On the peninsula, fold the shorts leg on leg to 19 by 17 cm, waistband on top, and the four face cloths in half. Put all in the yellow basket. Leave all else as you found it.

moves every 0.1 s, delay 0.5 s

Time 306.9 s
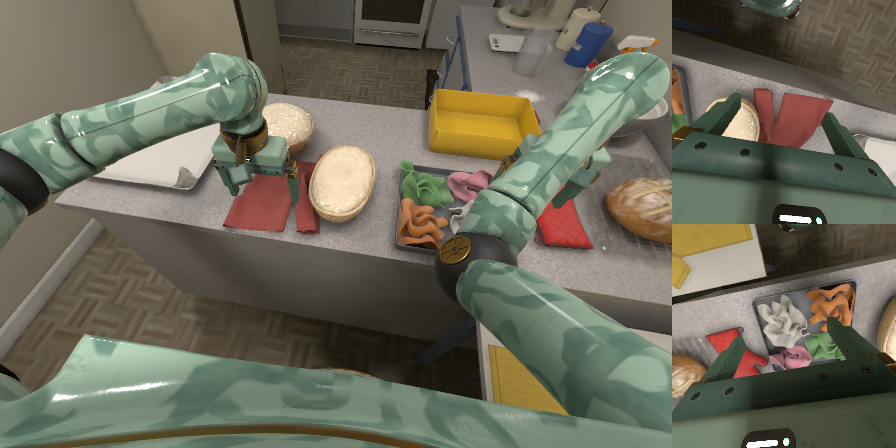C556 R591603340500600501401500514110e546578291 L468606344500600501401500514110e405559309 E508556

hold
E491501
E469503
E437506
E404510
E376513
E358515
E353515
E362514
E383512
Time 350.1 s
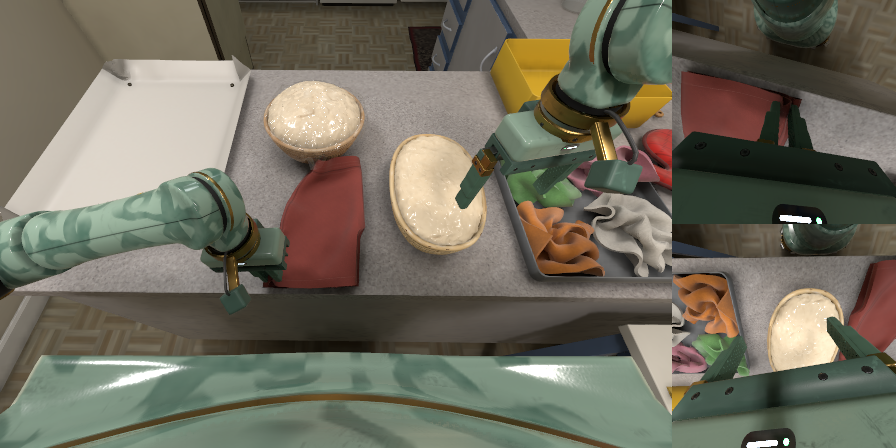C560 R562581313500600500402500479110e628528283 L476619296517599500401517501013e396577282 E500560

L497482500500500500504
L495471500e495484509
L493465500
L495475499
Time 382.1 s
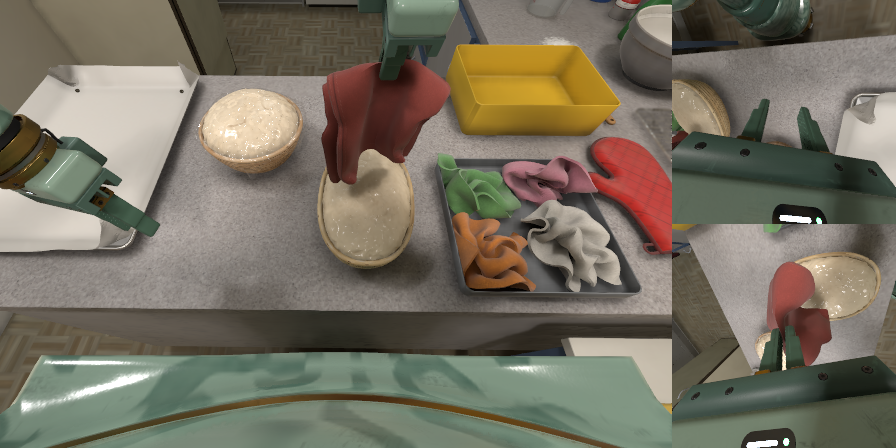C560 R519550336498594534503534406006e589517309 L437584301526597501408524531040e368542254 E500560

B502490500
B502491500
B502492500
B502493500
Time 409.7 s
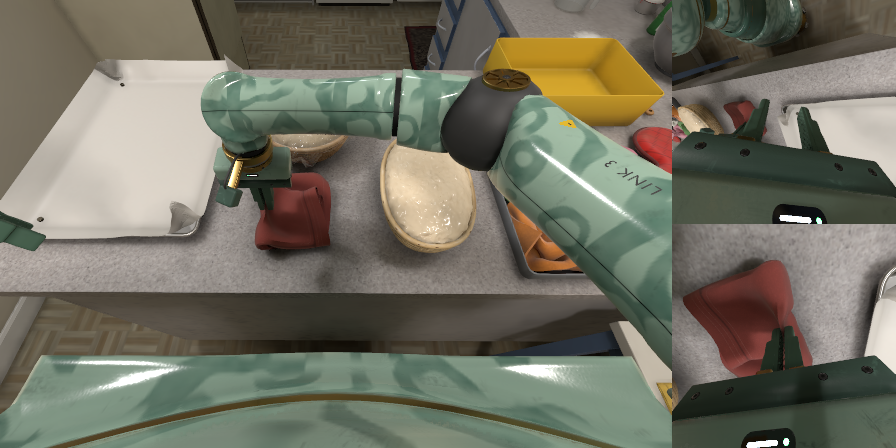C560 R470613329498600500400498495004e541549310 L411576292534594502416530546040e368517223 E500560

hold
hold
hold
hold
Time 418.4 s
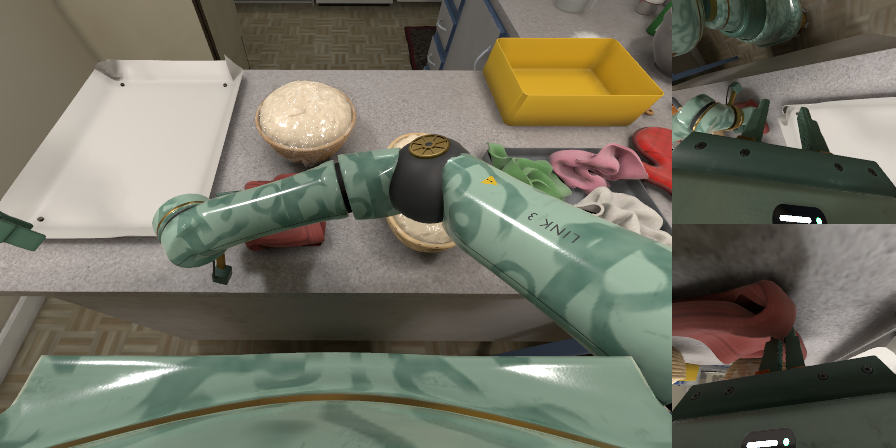C560 R466619331509578562401515496005e531559303 L411576292534594502416530546040e369517224 E500560

R513473501500500514500
R512474501499501513500e530492505
R512473501499501513500e530492504
R512474500500500513500e531495502
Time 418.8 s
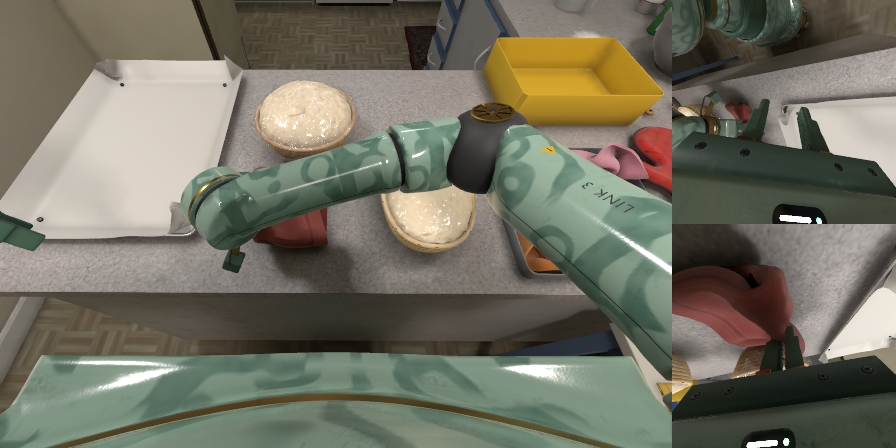C560 R470608331492579561400494495005e545555310 L411575292534594502416530546040e368517223 E500560

R513474500500500513500
R512472501500500513500
R511471501500500513500
R510470501500500512500
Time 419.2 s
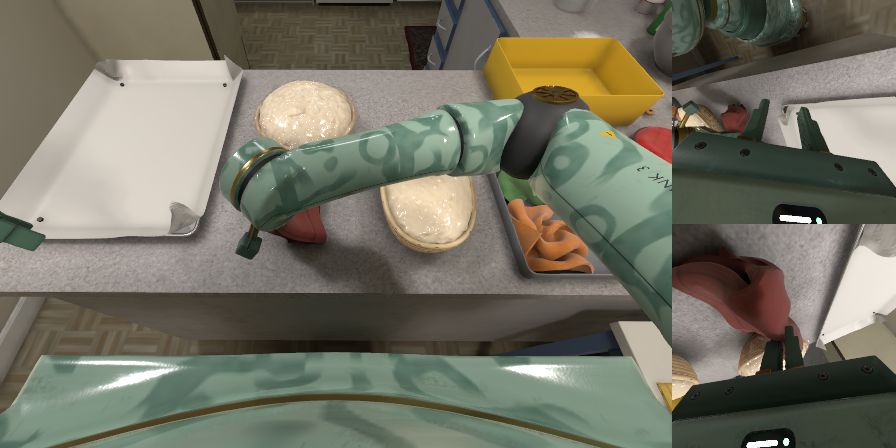C560 R475597331477576561404474496005e559553313 L411576292534594502416530546040e368517223 E500560

R509468501500500512500
R508466502499500512500
R508465503499500512500
R508463503500500512500e521490496
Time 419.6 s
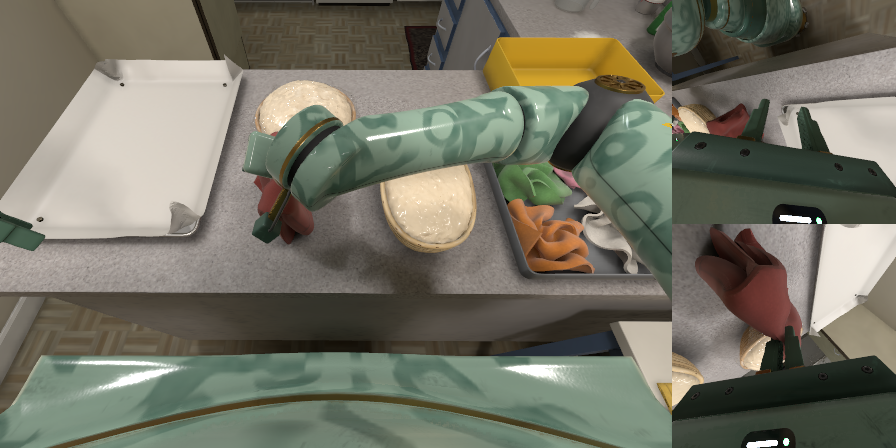C560 R480585331463571560410456496005e572551313 L411575292534594502416530546040e368516223 E500560

R507464503500500511500
R504477502500500507500
R501492501500500503500
hold
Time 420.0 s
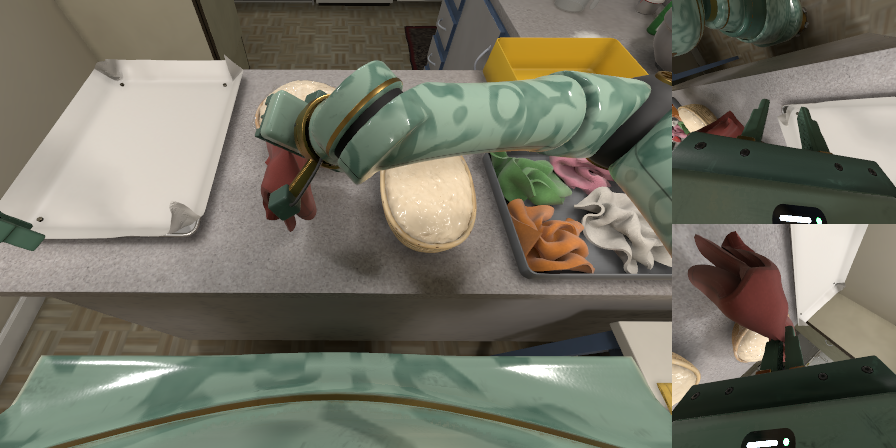C560 R484572332451564560419441497005e582549312 L411575292534594502416530546040e368516223 E500560

hold
hold
hold
hold
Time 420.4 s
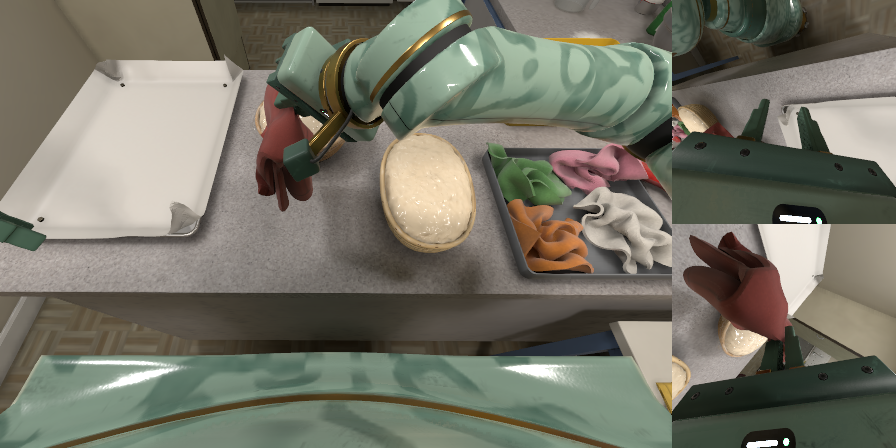C560 R487559333442556559429430497005e588545311 L411576292534594502416530546040e368517224 E500560

hold
hold
hold
hold
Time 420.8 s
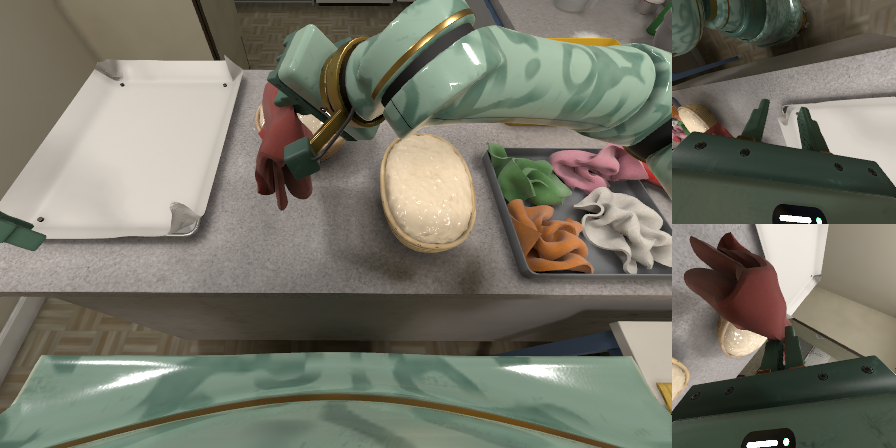C560 R487559333442556559429429497005e588546311 L411576292534594502416530546040e368517224 E500560

hold
hold
hold
hold
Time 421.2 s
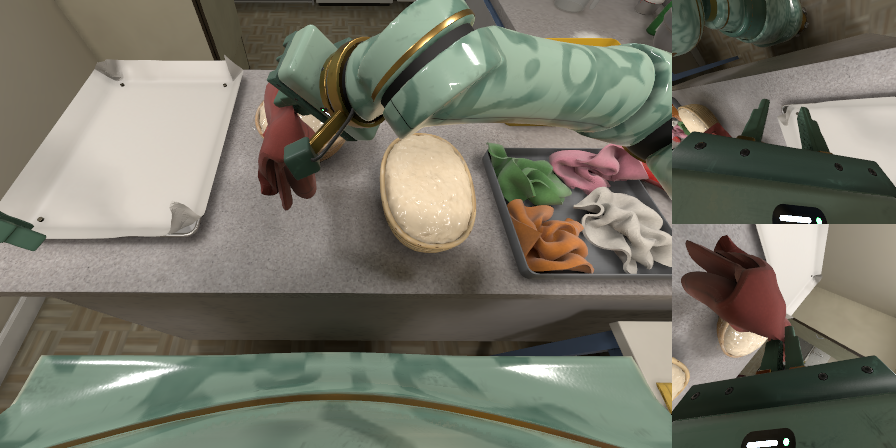C560 R487559333442556559429429497005e588546311 L411576292534594502416530546040e368517223 E500560

hold
hold
hold
hold
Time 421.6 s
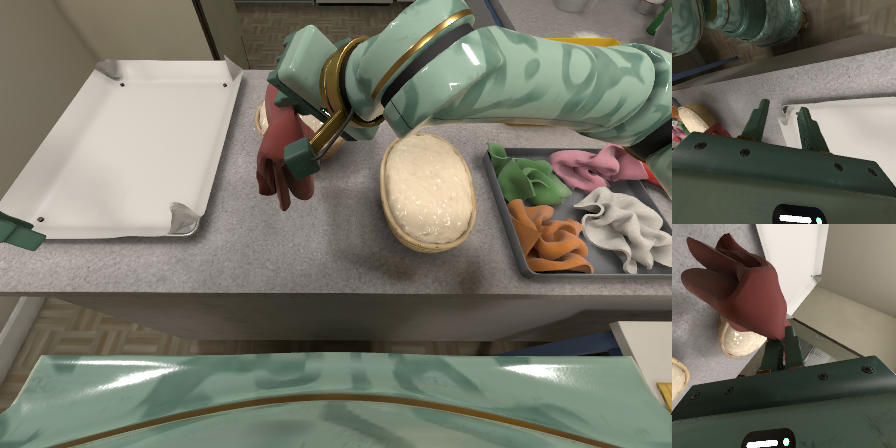C560 R487559333442556559429429497005e588546311 L411576292534594502416530546040e368517223 E500560

hold
hold
hold
hold
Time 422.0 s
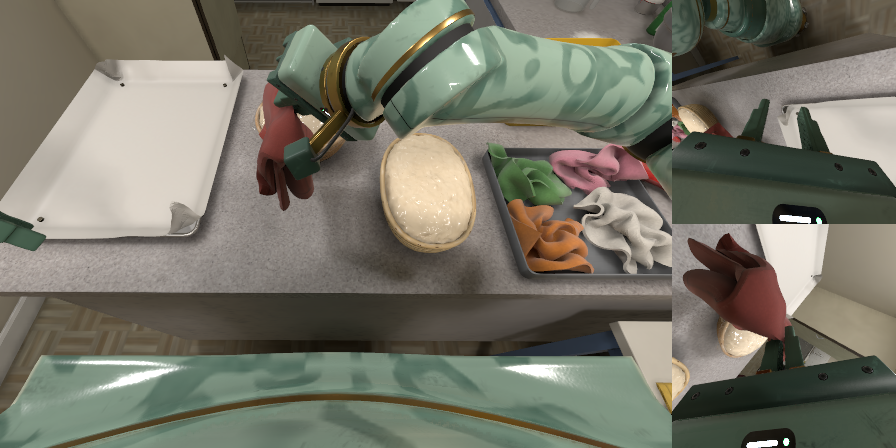C560 R487559333442556559429429497005e588546311 L411576292534594502416530546040e368517223 E500560

hold
hold
hold
hold
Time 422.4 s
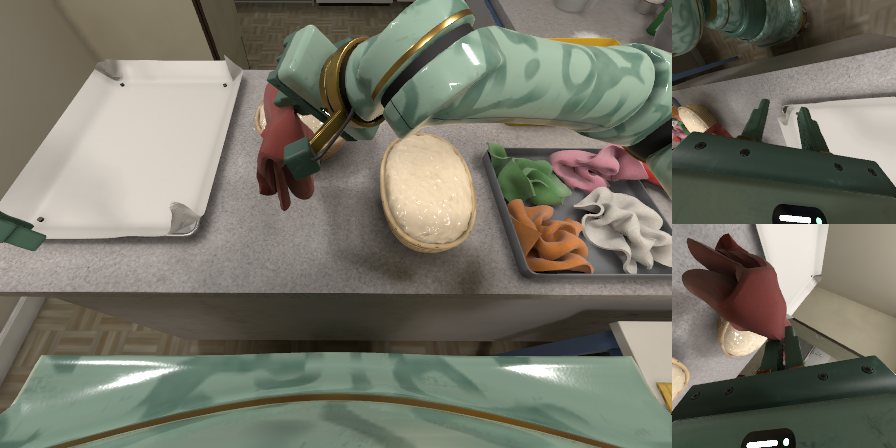C560 R487559333442556559429429497005e588546311 L411576292534594502416530546040e368517223 E500560

hold
hold
hold
hold
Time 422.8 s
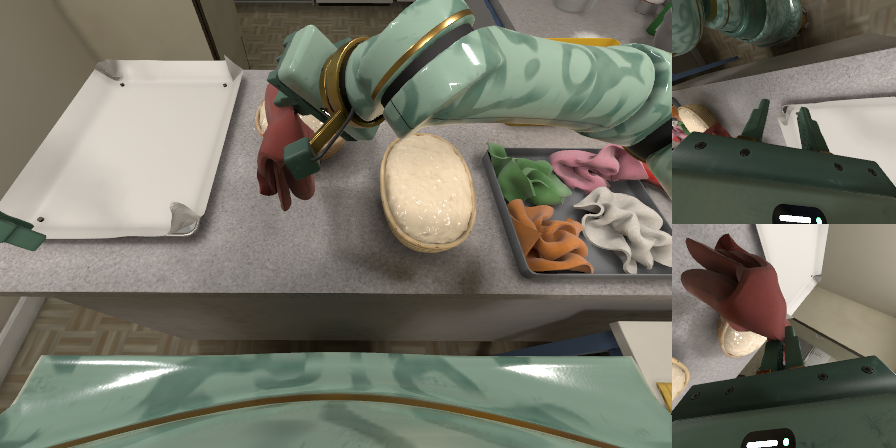C560 R487559333442556559429429497005e588546311 L411576292534594502416530546040e368517223 E500560

hold
R515487505500500499500
R529476510501500498500
R536474512501500497500
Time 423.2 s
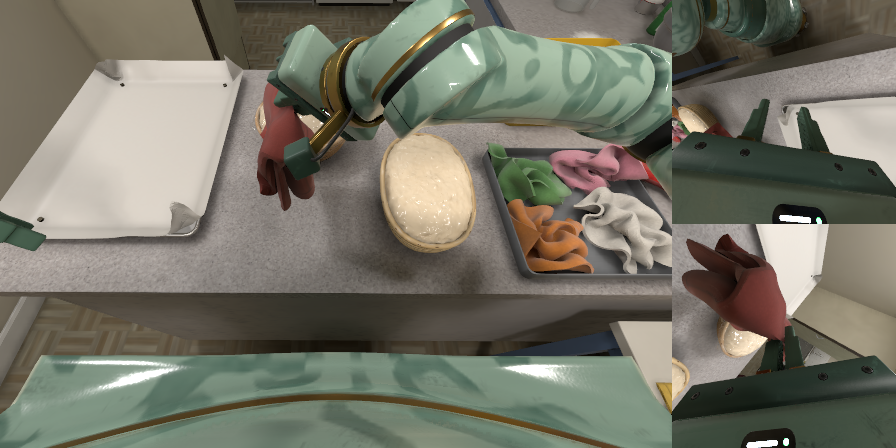C560 R487559333442556559429429497005e588546311 L411576292534594502416530546040e368517224 E500560

R536480513500500496500
R536487514500500496500
R536493514500500496500
R537496514500500496500
